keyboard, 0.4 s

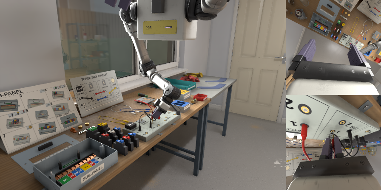R 72 456 1070, -57 82 -1, 5 2 -100, 10. L -93 -111 776, -42 89 15, 32 0 95, 94. Base. Camera 1336, 0 29 96, 100 0 0

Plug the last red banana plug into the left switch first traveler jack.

R> f7 k1 j1 x10
